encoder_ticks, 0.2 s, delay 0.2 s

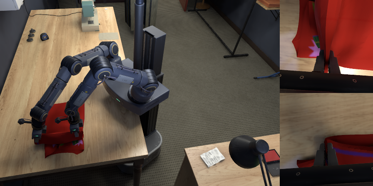R joints -21 84 -19 41 -14 48 55, 706 -34 858, 30 -9 -95, -47 -88 -6, 5. L joints -22 59 -11 93 -24 33 7, 505 78 860, 7 4 -100, -49 -87 -7, 8. Torso joints 589. Base. Camera 725 867 1980, -47 -52 -71, -76 64 4
1804,3002,1826,2510,1890,2593,2673,5,1800,2724,1920,3101,1772,2420,2124,8,589,0,0,2048

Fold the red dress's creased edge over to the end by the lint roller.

1801,2998,1823,2521,1888,2583,2677,38,1801,2723,1922,3100,1773,2421,2123,38,589,0,0,2048
